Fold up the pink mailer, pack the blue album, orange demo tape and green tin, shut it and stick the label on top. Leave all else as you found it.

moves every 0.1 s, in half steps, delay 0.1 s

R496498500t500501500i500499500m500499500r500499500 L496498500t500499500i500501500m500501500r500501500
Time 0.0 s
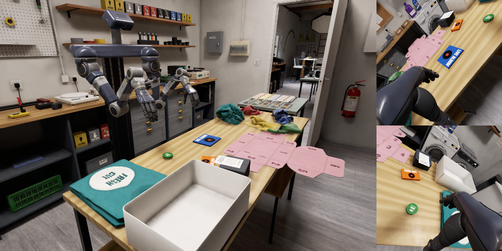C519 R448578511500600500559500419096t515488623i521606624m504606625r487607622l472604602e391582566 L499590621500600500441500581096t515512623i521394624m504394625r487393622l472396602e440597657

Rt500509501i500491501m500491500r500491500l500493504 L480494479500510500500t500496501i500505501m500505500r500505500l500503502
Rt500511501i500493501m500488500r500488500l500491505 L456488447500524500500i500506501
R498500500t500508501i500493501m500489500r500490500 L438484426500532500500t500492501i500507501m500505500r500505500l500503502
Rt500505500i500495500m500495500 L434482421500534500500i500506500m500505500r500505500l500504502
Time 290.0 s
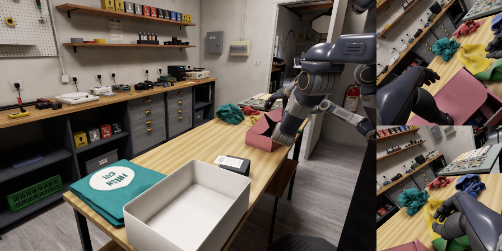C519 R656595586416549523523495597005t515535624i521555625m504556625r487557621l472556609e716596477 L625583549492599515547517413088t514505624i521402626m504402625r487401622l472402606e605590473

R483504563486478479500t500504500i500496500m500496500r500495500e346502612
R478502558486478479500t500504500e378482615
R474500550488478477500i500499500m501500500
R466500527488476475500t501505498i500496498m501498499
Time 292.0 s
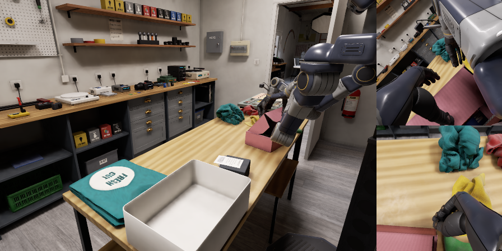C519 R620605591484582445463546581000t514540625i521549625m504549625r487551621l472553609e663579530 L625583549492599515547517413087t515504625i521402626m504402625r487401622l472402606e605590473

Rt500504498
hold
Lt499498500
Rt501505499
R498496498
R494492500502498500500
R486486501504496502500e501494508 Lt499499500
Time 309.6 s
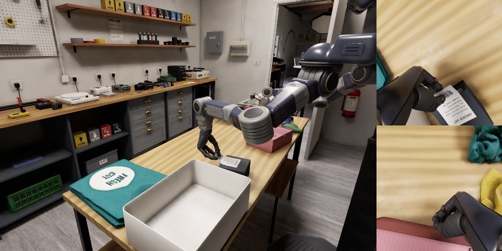C519 R608618575498580439460555573000t514539624i522548625m504549625r487551621l472553609e692567554 L530610464563571469564430469000t515459624i521449625m504448625r488453622l473451609e550553402

L496460502t502483493i499511496
L498458502t502481492i499511495
L502446506e484468505
L505432508e482460505
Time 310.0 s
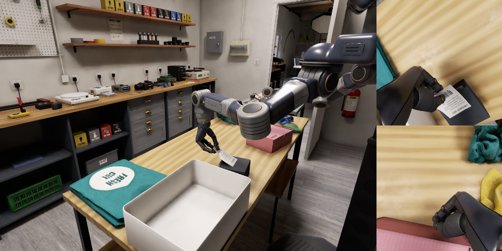C519 R608618575498580440460555573000t514539624i522548625m504549625r487551621l472553609e693567554 L528602465563571469564430469000t515460624i521449625m503449625r488453622l473451609e548549402

L507424508m501507496e482446503
L509428507e482432503
L508454503e488450503
hold
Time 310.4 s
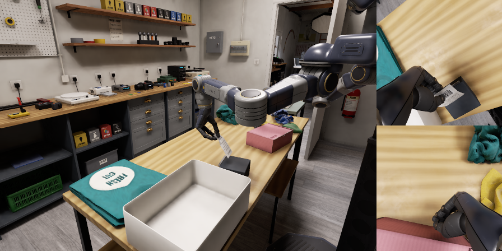C519 R608618575498580439460555573000t514539624i522548625m504549625r487551621l472553609e693567554 L529586467563571469564430469000t515459624i521449625m504449625r488453622l473451609e545537402

hold
hold
hold
L534496530500484500500
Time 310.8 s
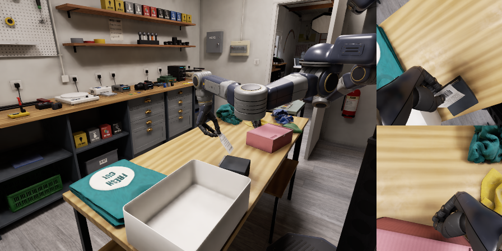C519 R608618575498580439460555573000t514539624i522548625m504549625r487551621l472553609e693567554 L529585467563571469564430469000t515459624i521449625m504449625r488453622l473451609e544535402

L566496559500470500500
L579496570500464500500e488510527
R504492502 L579496568500464500500
R507456514 L579496566500462500500
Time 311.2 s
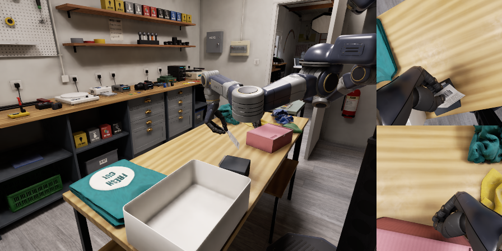C519 R608618575498580439460555573000t514539624i522548625m504549625r487551621l472553609e693567554 L541584477568571481568430481000t515459624i521449625m504449625r488453622l473451609e543537406

R512422527500498502500 L579496568500462500500
R520430525506488504500 L577496569500464500500e482504555
R529456516513478507500 L579496568500464500500e482502559
R535474509517470507500 L579496568500462500500m501508496e485508565
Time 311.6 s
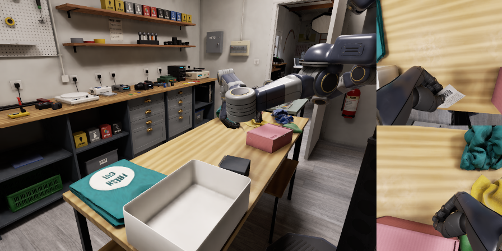C519 R610606579499581441457553573000t514539624i522548625m504549625r487551621l472553609e694562557 L558584493570571500571430500000t515459624i521449625m504449625r488453622l473451609e540540415

R539480509517468507500 L579498568500464500500e488510577
R541482507517468509500 L579502568500466498500e490506583
R540482505517470509500e544500499 L579504570500466498500e494506589
R540484501517470509500 L581504568500466500500e501508596
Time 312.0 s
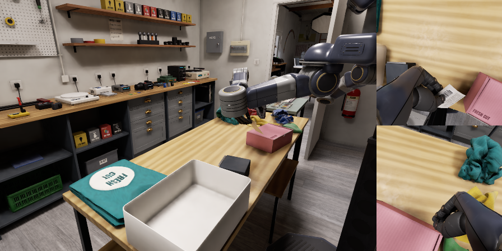C519 R619602582507588453438541567000t514539624i522548625m504549625r487551621l472553609e702563557 L575584509568571518568430519000t515459624i521449625m504450625r488453622l473451609e537541431

R540486499517468507500i501503501 L581504568502468500500e507504598
R537490491517468507500t500501499i501507502m500502500r500502500l500501500 L581504568502468500500e515502601
R535492483517468509500t500498500i501508501m500505501r500504500l500504500 L579504568500468500500e524500605
R534496477517468509500t500495501i501509501m500506501r500506500l500505500 L577508567500468500500e529502598
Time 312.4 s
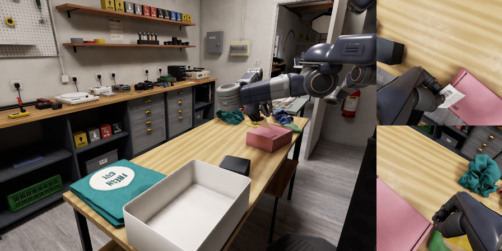C519 R627599582511594467421529554000t514540624i522550626m504550625r487551621l472553609e712564555 L593585525562571534562430535000t515459624i521449625m504450625r488453622l473451609e539542452

R534498473517470507500i500510501m500505500 L573512561500472500500e537504592
R532500470517470507500t500497500i500509501m500503500 L560518550502484500500e535508572
R532502468517468509500t501500500i500506500 L547524539502494500500t502482493i499510496m501509495e530508552
R528502466517468509500i500504500 L539528533
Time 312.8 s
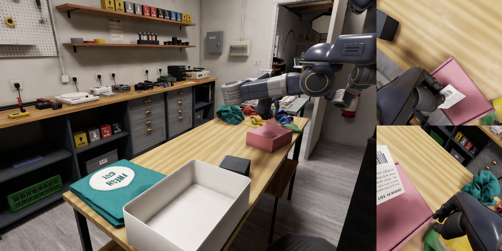C519 R634599577512598483409517537005t514536624i522556627m504556625r487557621l472558609e721568550 L608588539554571545555430546000t515459624i521449625m504450625r488453622l473451609e546542472

R522500466517472507500i500504500 L534530530
R513502463512478503500i500504500 L519528513
R505504460506486502500t500501500i500504500 L502524498
R493506456502494502500i500504500 L489520491
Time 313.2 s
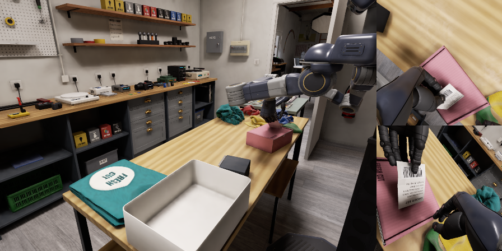C519 R639599570509600497402509518005t515536624i521555627m504556625r487557621l472558609e728572543 L616595545554571545554430546000t515459624i520448626m504450624r488453622l473451609e552545479

R485506457i500504500 L489518489502500498500
R483506457i500504500 L491516489
R483504461i500504500e490504501 L491516489502500498500
R490502475i500505500 L493520490
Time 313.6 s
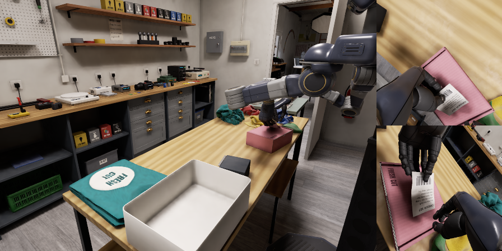C519 R636601562508600498402508516003t515537624i521555627m504556625r487557621l472558609e728575540 L614599543554570546553429546000t515459624i520448626m504450624r488453622l473451609e551548476

Ri501505500 L493522492
R500500498i501505500 L493520492502500498500
Ri501505500 L496518494
Ri500505500 L498512496
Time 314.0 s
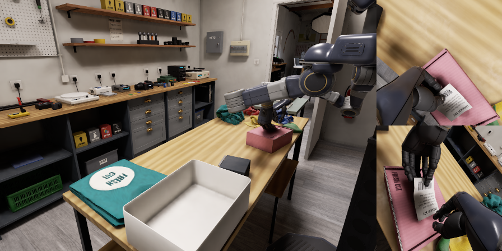C519 R635601559508600498402508516003t515537624i521554627m504556625r487557621l472558609e727575541 L612603542556569547552427545000t515459624i520448626m504450624r488453622l473451609e550551472

Ri500505500 L498504496
Ri500505500
Ri500505500
Ri501505500 L502498498
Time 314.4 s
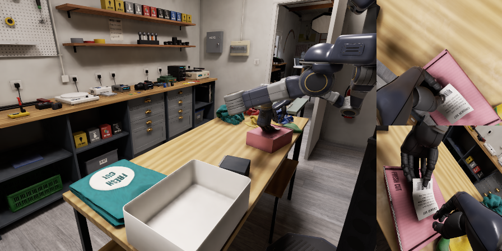C519 R635601559508600498402508516003t515537624i521555627m504556625r487557621l472558609e727575541 L612605542556569547552427545000t515459624i520448626m504450624r488453622l473451609e550552471

Ri501505500 Lt501482493i500511496m501509495
Ri501505500 L500498498
Ri500505500
Ri500505500 L498500496
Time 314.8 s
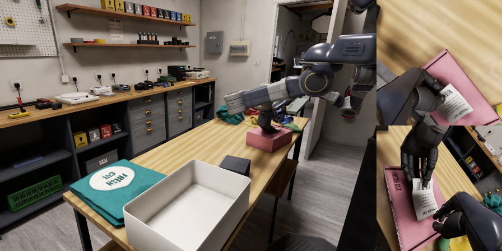C519 R635601559508600498402508516003t515537624i521555627m504556625r487557621l472558609e727575541 L612605542556569547552427545000t515460624i521449626m506450624r488453622l473451609e550552471

Ri500505500 Li499509496m499510494
Ri500505500
Ri500505500 L502498498
R491508489i501505500 Li499510496m501508495
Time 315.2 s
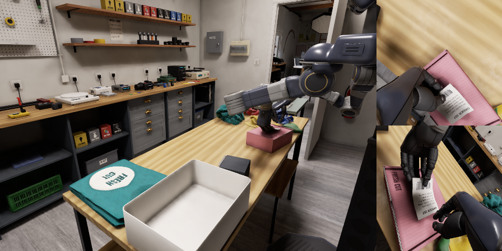C519 R635601559508600498402508516003t515537624i521555627m504556625r487557621l472558609e727575541 L611605541556569547552427545000t515460624i521449626m504451624r488453622l473451609e549552471

R474526474i501505500
R472534472i501505500
R483526483i500505500 Lm499509494
R493518492i500505500
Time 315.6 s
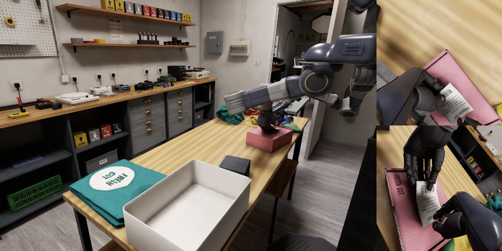C519 R631606555508600498402509516003t515537624i521555627m504556625r487557621l472558609e724578539 L612605541556569547552427545000t515460624i520448626m506451624r488453622l473451609e550552471

R500516496i500505500
R502512496i501505500 Li500511496m501507496
R502510498i501507500
Ri501508499 Li500508497
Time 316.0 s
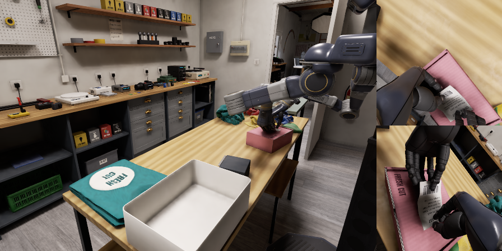C519 R630609554508600498402508516003t515537624i521554627m504556625r487557621l472558609e724579538 L612605541556569547552427544000t514460624i521450625m503450624r488453622l473451609e550552471

Ri501509499
Ri500505498
Lt501491497i499503499m501505498
Lt500499500i500499500m500501500
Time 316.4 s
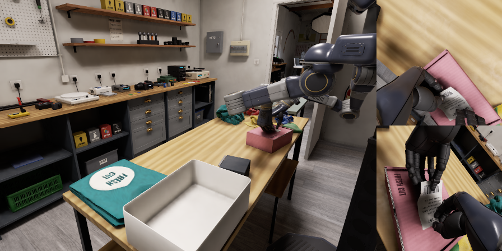C519 R629610554508600498402508516005t515537624i521558624m504555625r487557621l472558609e724579538 L611605541556569547552427545000t514460624i522450625m503449625r488453622l473451609e550552471

Ri500501500 Lt500501500i500498500m500499500r500498500l500498500
Ri500499500 Lt500503500i500497500m500497500r500497500l500497500
Ri500499501m499502501 Lt500503499i500496500m500496499r500495500l499495500
Ri500498502m499503502 Lt500507500i500491500m500491500r501493499l499490500
